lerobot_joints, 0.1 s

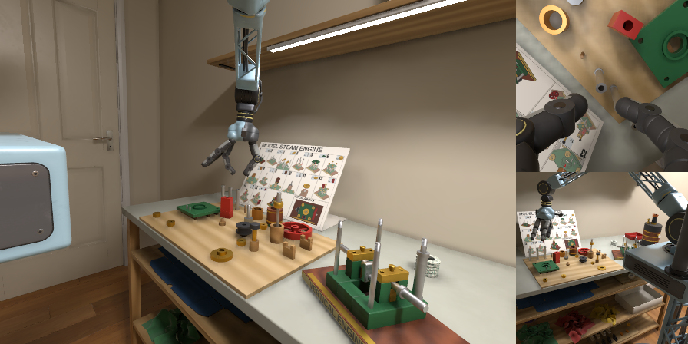R joints -2 52 35 81 -28 57 -92, 769 321 966, -5 4 -100, -70 71 6, 28, tips 0 -27 176, 30 124 157, 0 25 178, -30 123 159. Torso joints 547. Camera 132 -349 1096, 73 66 -15, 68 -74 5
{"j1.pos": -2.2, "j2.pos": 52.4, "j3.pos": 34.8, "j4.pos": 80.8, "j5.pos": -28.3, "j6.pos": 57.4, "j7.pos": -92.3, "grip.pos": 19, "thumb_x.pos": 0.0, "thumb_y.pos": -27.1, "thumb_z.pos": 175.9, "index_x.pos": 30.3, "index_y.pos": 124.2, "index_z.pos": 157.2, "middle_x.pos": 0.0, "middle_y.pos": 24.5, "middle_z.pos": 177.9, "ring_x.pos": -30.3, "ring_y.pos": 122.5, "ring_z.pos": 159.0, "t1.pos": 546.6}

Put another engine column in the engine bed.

{"j1.pos": -3.2, "j2.pos": 54.0, "j3.pos": 34.3, "j4.pos": 80.2, "j5.pos": -29.1, "j6.pos": 55.9, "j7.pos": -92.1, "grip.pos": 19, "thumb_x.pos": 0.0, "thumb_y.pos": -27.0, "thumb_z.pos": 175.9, "index_x.pos": 30.3, "index_y.pos": 123.9, "index_z.pos": 157.2, "middle_x.pos": 0.0, "middle_y.pos": 25.0, "middle_z.pos": 177.8, "ring_x.pos": -30.3, "ring_y.pos": 125.1, "ring_z.pos": 156.5, "t1.pos": 546.6}
